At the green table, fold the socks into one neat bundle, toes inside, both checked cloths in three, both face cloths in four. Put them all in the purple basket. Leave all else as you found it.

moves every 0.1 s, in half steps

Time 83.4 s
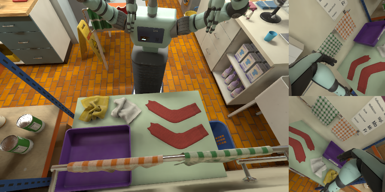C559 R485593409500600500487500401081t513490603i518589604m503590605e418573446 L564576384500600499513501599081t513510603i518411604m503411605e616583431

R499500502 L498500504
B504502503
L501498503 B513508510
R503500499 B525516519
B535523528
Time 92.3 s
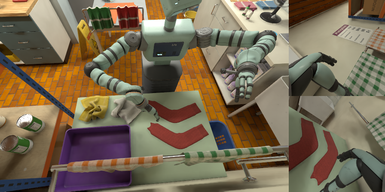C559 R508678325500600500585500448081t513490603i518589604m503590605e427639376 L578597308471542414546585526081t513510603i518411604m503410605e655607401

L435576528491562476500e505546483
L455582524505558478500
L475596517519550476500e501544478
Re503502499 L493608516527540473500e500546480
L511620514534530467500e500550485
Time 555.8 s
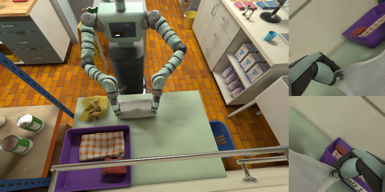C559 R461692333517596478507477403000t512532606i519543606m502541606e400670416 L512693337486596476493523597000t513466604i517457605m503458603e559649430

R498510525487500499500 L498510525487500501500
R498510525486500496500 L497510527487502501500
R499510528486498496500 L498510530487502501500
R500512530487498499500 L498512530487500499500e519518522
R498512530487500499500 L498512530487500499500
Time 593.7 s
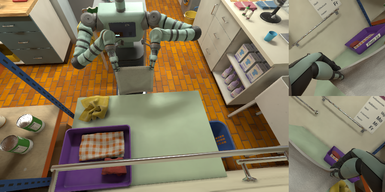C559 R457659393520594471507469405000t510534605i518541605m503543606e386666416 L509658397484594469493531595000t513465606i519455606m505457607e584639456

R499512482 L504514482503500499500e492530492
R501510468502498501500 L500510470
R502508457504500502500 L502508457503500499500
R504508451 L504508451
R504506451503500499500 L504506451502500501500
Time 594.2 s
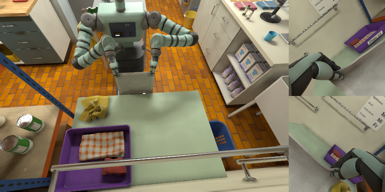C559 R458662383519595474507472404000t510534605i518541605m503543606e386668417 L510662387485595471493528596000t513465606i519456606m505457607e581645452

R502508455 L502506455502500501500
R502508457502500501500e507508503 L502508457503500499500
R502510457504500502500e511506500 L501510459503500499500
R503510458504500500500 L503510458504498500500
R503510458504500500500 L503510458
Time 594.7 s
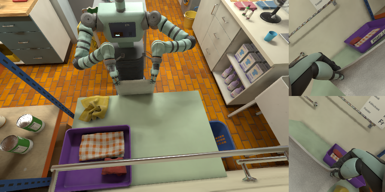C559 R459665371518596478507476403000t510534605i518541605m503543606e387668417 L511665374485596475492524597000t513465606i519456606m505457607e577648447

R502512457504500502500 L502510457503500499500
R502512457502500501500 L503512458503500499500
R503512458502500501500 L503514458503500499500
R503514458504500502500 L503514458504500500500
R503516458506500501500 L503514458504500500500
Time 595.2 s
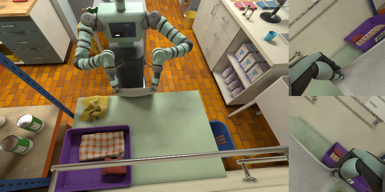C559 R460669358517597482508480402000t510534605i518541605m503543606e390666415 L512669362486597480493519598000t513465606i519456606m505457607e571651441

R504516456506500501500 L502516457505500498500
R502518455506502501500 L502518455505500498500
R502518457506502501500 L504520456504498500500
R503518458506500501500 L503518458504498500500
R504520462506500501500 L504518462506500501500
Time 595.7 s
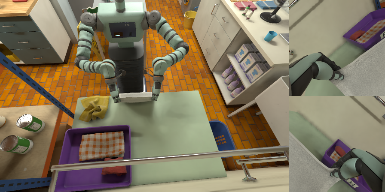C559 R461675345515598489508487401000t510534605i518541605m503543606e395662413 L513674349487598486492513599000t513465606i519456606m505457607e564652434

R502520466504500502500 L502520466504500500500
R501520468502500501500 L500520470503500499500
R502518470 L502520470
R503520473502500501500 L501518472500500500500
R502520475 L501518474500500500500
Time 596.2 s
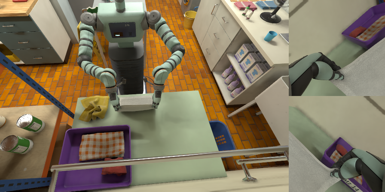C559 R461681336514599492508491401000t510534605i518541605m503543606e400659412 L514680340487599490493509599000t512465606i519456606m505456607e557653430

R502518477 L502520475
R502520477501500498500 L502520477500500500500
R501522478 L500520480502500501500
R500520480500500500500 L502520481
R501520483502500501500 L501520483501498498500
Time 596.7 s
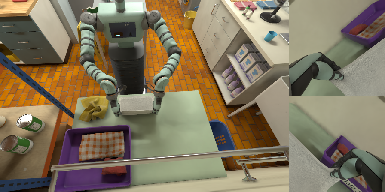C559 R462687329515599493508492401000t510534605i518541605m503543606e406657411 L514687333486599492493507599000t512465606i519456606m505456607e550654427

R501520487 L502518486
R499510493 L501512494500500500500
hold
hold
hold
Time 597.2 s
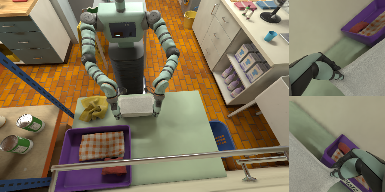C559 R462690327514599494508493401000t510534605i518541605m503543606e408656411 L515690331486599492492507599000t512465606i519456606m505457607e548654426

hold
R498502510494500499500 L499502508494500499500
R497504516488500497500 L497502516489500500500
R496504520486500496500 L497502521487500501500
R497504523488500497500 L497506523487500501500
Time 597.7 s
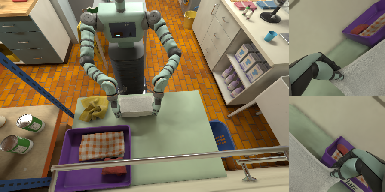C559 R462691330516598486508484402000t510534605i518541605m503543606e403662412 L514690334487598484492515599000t512465606i519456606m505457607e552657429

R496506524488500497500 L498508523487500501500
R498508525486500498500e468526512 L498508525487502501500
R497510527484500497500 L499508528485502500500
R497510531485498495500 L497510531484500502500
R496512533485498495500 L496512533484500502500
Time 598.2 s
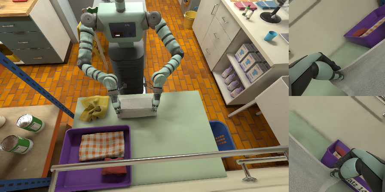C559 R461693337519594472508470405000t510534605i518541605m503543606e394670417 L514693341486594470492529595000t512465606i519456606m505457607e560664436

R496514533484500497500 L496514533484502502500
R495516535484500497500 L497516536482502501500
R496516538484498497500 L496518538482502501500e519530537
R496516538484498497500 L496516538484500502500
R496516538485500495500 L496516538484500502500
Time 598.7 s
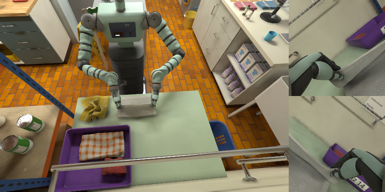C559 R460697346522588458507455411000t510534605i518541605m503543606e387680424 L513697350485588455493544589000t512465606i519456606m505457607e565673447

R496516538486500496500 L496516538485502500500
R496514538487498499500e482524525 L496514538487502499500
R496514538487498499500e482522525 L497514536489500500500
R496516538490500498500e485524528 L496516538488500501500
R496516538490500498500e487524529 L496516540488500501500
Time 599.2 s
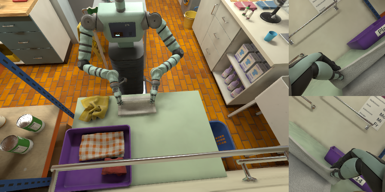C559 R460701356524582448506445417000t510534605i518541605m503543606e382688432 L512701360484582445493555583000t512465606i519456606m505457607e567682458

R496514540488500497500e487524529 L496516538489502500500
R496514540487500499500 L496516538489502500500
R497514536489498500500 L496514538489500500500
R498508523 L498508525
R499504508498500499500
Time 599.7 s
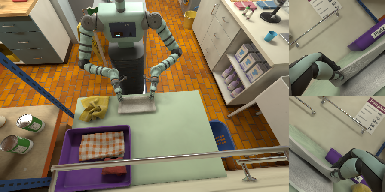C559 R459704364525577442507438421000t510534605i518541605m503543606e379694440 L511704368484577439494561579000t512465606i519456606m505457607e567689468

hold
R499500502
hold
R500500504 L498500504497500501500
R499504513496500500500 L499504513496500500500
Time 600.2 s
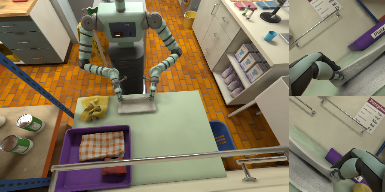C559 R459705364525577441506438422000t510534605i518541605m503543606e379694440 L511705368484577438494562578000t512465606i519456606m505457607e567689468

R496510520492500499500 L499510522492500499500
R497512523492500499500 L498510525490500498500
R497510523491500500500 L496510524491500500500
R498508519494500499500 L498510519494500499500e500508520
R497508516496500498500 L497508516496500500500
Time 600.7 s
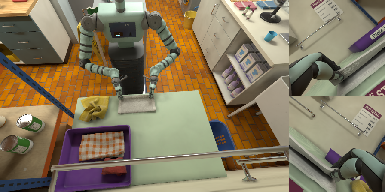C559 R458708370526572436506433426000t510534605i518541605m503543606e378698445 L511708374485572433494567574000t512465606i519456606m505457607e566693475

R498506514496500500500 L498506514
R499504513496500500500 L499504513496500498500
R500504511 L500504511
R499504508498500499500 L500504509497502501500
R498502505 L499502506
